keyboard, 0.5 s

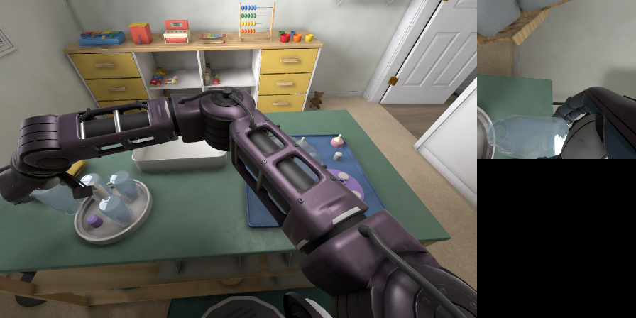R -406 339 227, -33 81 48, -82 0 -57, 44, tips 12 12 105, 18 68 106, 3 68 106, -10 64 102, -23 64 92. Base. Head -24 47. Camera 545, 0 73 68, 100 0 0

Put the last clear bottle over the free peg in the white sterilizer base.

> a5 f45 w7 q2 x15
